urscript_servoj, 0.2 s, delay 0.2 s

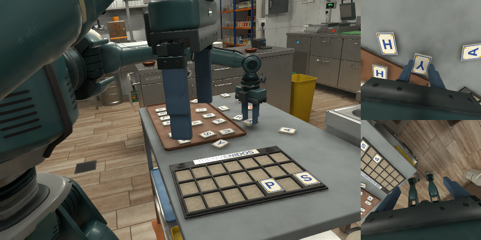R joints 99 21 -67 96 -78 115 -101, 412 -61 302, 0 0 -100, 0 -100 0, 110. L joints 89 70 -106 62 97 -75 38, 453 585 34, -1 1 -100, 74 -67 -1, 39. Torso joints 410. Base. Camera 488 -353 404, -29 89 -36, 96 28 -9
servoj([1.7248, 0.3647, -1.1646, 1.6680, -1.3644, 2.0094, -1.7622]) # right
rq_move(0) # right
servoj([1.5477, 1.2281, -1.8449, 1.0735, 1.6985, -1.3169, 0.6655]) # left
rq_move(165) # left
set_torso([0.410])
set_base([0.000, 0.000, 0.0000])

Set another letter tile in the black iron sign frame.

servoj([1.7239, 0.3650, -1.1651, 1.6681, -1.3652, 2.0088, -1.7628]) # right
servoj([1.5880, 1.2032, -1.8199, 1.1725, 1.6659, -1.3697, 0.4508]) # left
rq_move(255) # left
set_base([0.000, 0.000, 0.0001])
